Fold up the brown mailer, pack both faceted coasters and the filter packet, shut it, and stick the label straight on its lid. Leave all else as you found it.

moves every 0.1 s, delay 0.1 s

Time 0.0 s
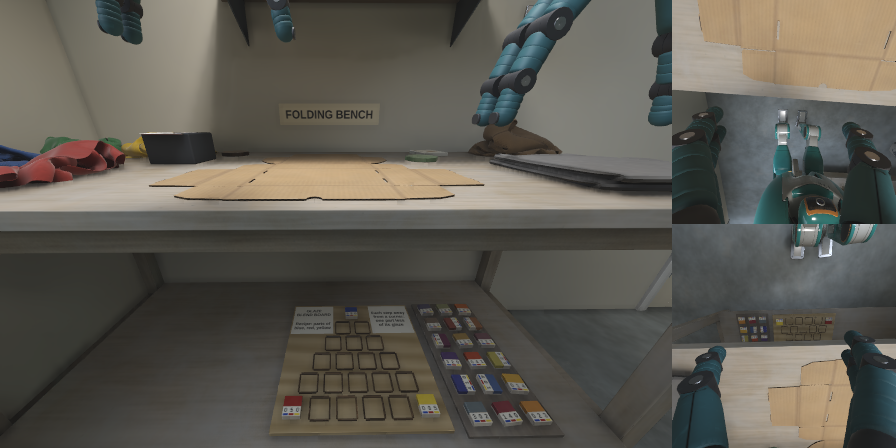C523 R549496303501600500400501496126t500425646i512574647m488574647e619448281 L466477318499600499600501504126t500575645i512426647m488426647e398431291

hold
B495500499
B482499496
B468498494
B463498493
B469498494
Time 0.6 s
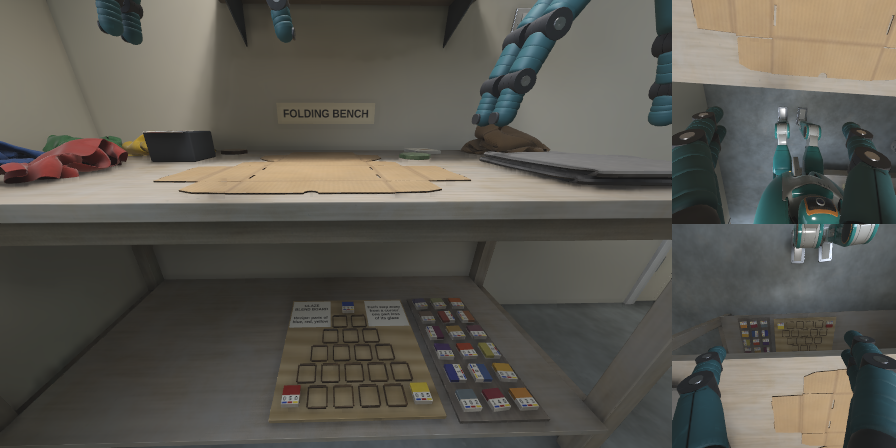C523 R549496303501600501400501496126t500425646i512574647m488574647e618449284 L466477318499600500600501504126t500575645i512426647m488426647e398431293

hold
hold
hold
hold
hold
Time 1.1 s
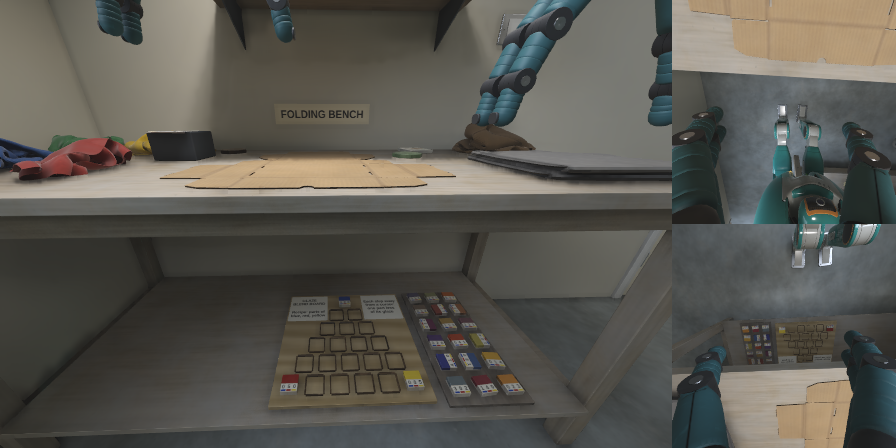C523 R549496303501600500400501496126t500425646i512574647m488574647e619448281 L466477318499600499600501504126t500575645i512426647m488426647e398431290

hold
hold
hold
hold
hold
